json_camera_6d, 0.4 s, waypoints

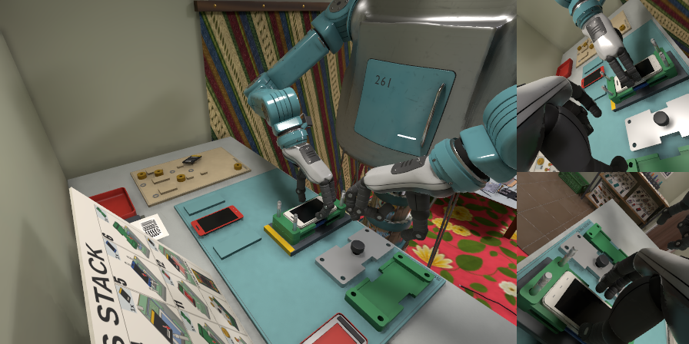R 119 71 598, 0 86 50, 57 41 -71, 46, tips 15 17 124, 21 77 126, 4 79 125. L 189 85 423, 0 86 52, 82 30 -50, 40, tips 16 -9 116, 15 -85 117, 6 -43 74. Base. Camera 443, 0 -86 -52
{"right": {"position": [0.119, 0.071, 0.598], "rotation": [0.822, -0.290, 0.490, 0.569, 0.412, -0.712], "gripper": 0.046, "thumb": [0.015, 0.017, 0.124], "index": [0.021, 0.077, 0.126], "middle": [0.004, 0.079, 0.125]}, "left": {"position": [0.189, 0.085, 0.423], "rotation": [0.579, -0.423, 0.697, 0.815, 0.298, -0.497], "gripper": 0.040, "thumb": [0.016, -0.009, 0.116], "index": [0.015, -0.085, 0.117], "middle": [0.006, -0.043, 0.074]}, "base": [0.000, 0.000, 0.000]}

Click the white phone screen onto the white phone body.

{"right": {"position": [0.119, 0.070, 0.598], "rotation": [0.821, -0.300, 0.485, 0.570, 0.417, -0.708], "gripper": 0.031, "thumb": [0.015, 0.023, 0.124], "index": [0.021, 0.069, 0.125], "middle": [0.004, 0.072, 0.125]}, "left": {"position": [0.189, 0.085, 0.422], "rotation": [0.579, -0.423, 0.697, 0.815, 0.298, -0.496], "gripper": 0.039, "thumb": [0.015, -0.010, 0.116], "index": [0.015, -0.084, 0.117], "middle": [0.006, -0.044, 0.073]}, "base": [0.000, 0.000, 0.000]}
